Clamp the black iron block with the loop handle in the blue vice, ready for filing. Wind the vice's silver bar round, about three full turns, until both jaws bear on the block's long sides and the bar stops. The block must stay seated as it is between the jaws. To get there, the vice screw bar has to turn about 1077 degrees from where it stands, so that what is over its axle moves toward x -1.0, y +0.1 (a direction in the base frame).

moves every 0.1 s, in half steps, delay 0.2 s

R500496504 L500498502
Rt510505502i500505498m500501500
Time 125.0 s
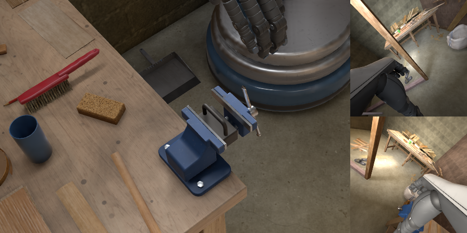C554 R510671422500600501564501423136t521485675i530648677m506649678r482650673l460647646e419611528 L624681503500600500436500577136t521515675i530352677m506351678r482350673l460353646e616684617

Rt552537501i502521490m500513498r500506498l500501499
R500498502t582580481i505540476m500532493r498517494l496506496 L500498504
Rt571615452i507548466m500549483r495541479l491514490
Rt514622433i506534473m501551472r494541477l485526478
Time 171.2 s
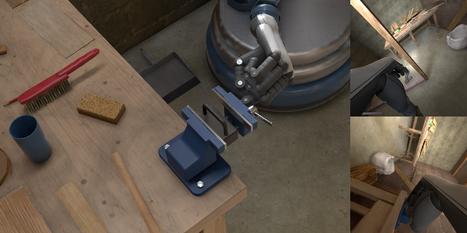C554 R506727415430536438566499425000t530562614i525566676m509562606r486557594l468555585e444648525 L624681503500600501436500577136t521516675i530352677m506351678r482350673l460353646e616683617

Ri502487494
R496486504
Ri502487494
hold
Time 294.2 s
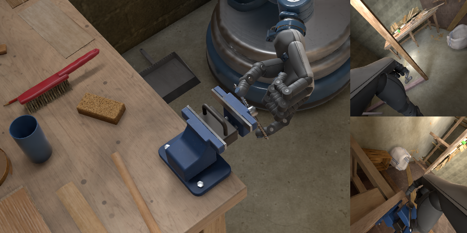C554 R512724407423506437560539430041t484525669i534614679m509562604r486558592l470556583e490681558 L624681503500600501436500577136t521516675i530352677m506351678r482350673l460353646e615683617

hold
R487472489477494494500
hold
R485472488477494492500
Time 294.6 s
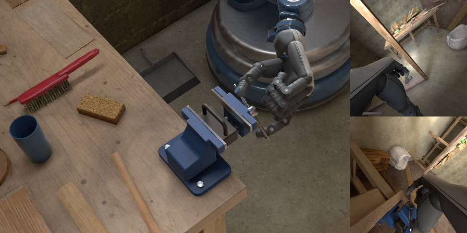C554 R512724407423506437560538430041t484525669i534614679m509562604r486558592l470556583e490681559 L624681503500600501436500577136t521516675i530352677m506351678r482350673l460353646e615683617

hold
hold
hold
R487472487477496490500
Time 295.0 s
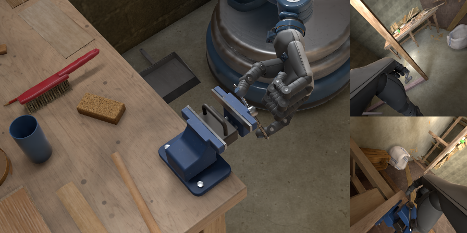C554 R512724407423505437561537430041t484525669i534614679m509562604r486558592l470556583e490681559 L624681503500600501436500577136t521516675i530352677m506351678r482350673l460353646e615683617

hold
hold
R485472488
R485472488477496492500
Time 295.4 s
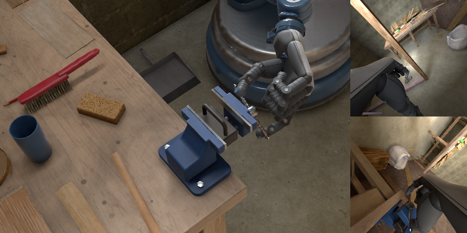C554 R512724407423505437561536429041t484525669i534614679m509562604r486558592l470556583e490681559 L624681503500600501436500577136t521516675i530352677m506351678r482350673l460353646e615683617

hold
hold
R485472488479496490500
hold
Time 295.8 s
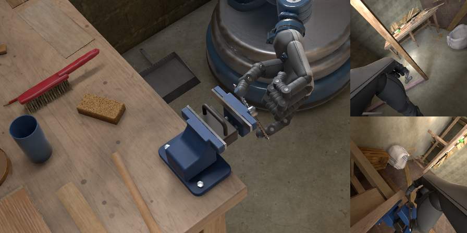C554 R512724407423505436561536429041t485525669i534614679m509562604r486558592l470556583e490681559 L624681503500600501436500577136t521516675i530352677m506351678r482350673l460353646e615683617

hold
R484472486477496492500
hold
R484472486479494490500
hold
